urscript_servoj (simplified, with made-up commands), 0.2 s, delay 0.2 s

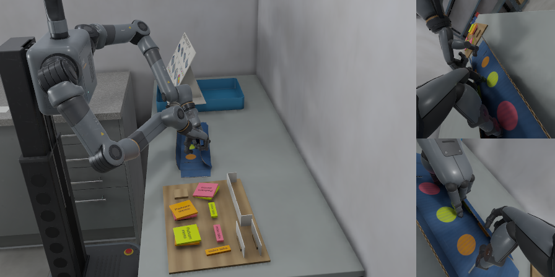R joints 23 25 -57 101 7 -66 49, 516 0 31, -3 -1 -100, 95 32 -3, 24, tips 17 18 107, 26 74 108, 6 44 75, -13 40 67. L joints 67 64 -107 106 73 -6 -31, 521 147 15, 31 1 -95, -7 100 -1, 71, tips 17 12 122, 29 -108 123, 6 -44 75, -13 -40 67. Torso joints 769. Base. Camera 454 -1511 909, 6 88 -47, 100 -9 -3
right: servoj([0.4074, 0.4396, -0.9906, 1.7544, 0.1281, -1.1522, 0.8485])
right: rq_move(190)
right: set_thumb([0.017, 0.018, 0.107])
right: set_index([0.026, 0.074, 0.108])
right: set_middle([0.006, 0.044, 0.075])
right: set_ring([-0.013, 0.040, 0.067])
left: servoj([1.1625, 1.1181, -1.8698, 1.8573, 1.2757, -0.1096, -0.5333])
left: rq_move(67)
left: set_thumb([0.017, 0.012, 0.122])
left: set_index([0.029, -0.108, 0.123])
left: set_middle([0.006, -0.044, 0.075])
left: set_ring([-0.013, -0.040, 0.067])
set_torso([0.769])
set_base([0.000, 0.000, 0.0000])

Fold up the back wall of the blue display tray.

right: servoj([0.4111, 0.4340, -0.9946, 1.7397, 0.1370, -1.1486, 0.8441])
right: set_index([0.026, 0.074, 0.109])
left: servoj([1.1215, 1.0920, -1.8476, 1.8118, 1.2443, -0.1272, -0.5041])
left: rq_move(105)
left: set_thumb([0.027, 0.009, 0.122])
left: set_index([0.029, -0.106, 0.123])
set_torso([0.768])
set_base([0.000, 0.000, 0.0003])
